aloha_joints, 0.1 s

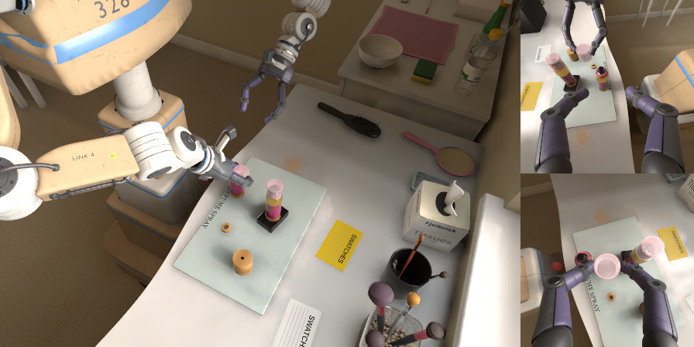R joints 55 39 -77 103 -46 -17 154, 394 -97 170, 22 57 -79, 93 -35 0, 31, tips 0 -24 145, 0 24 146. L joints 43 32 -51 92 -68 5 123, 350 61 213, -9 -78 -61, -99 11 1, 55, tips 0 36 146, 0 -36 146. Torso joints 606. Base. Camera 671 -538 839, -28 54 -79, 88 47 1
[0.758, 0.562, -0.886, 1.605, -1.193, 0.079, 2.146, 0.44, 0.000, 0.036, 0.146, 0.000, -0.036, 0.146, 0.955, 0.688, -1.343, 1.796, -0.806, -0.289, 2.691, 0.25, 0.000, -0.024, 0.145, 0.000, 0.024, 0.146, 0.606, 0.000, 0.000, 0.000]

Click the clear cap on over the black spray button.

[0.758, 0.562, -0.885, 1.607, -1.193, 0.078, 2.148, 0.44, 0.000, 0.036, 0.146, 0.000, -0.036, 0.146, 0.967, 0.641, -1.376, 1.941, -0.835, -0.421, 2.831, 0.13, 0.000, -0.003, 0.138, 0.000, -0.007, 0.133, 0.605, 0.000, 0.000, 0.000]
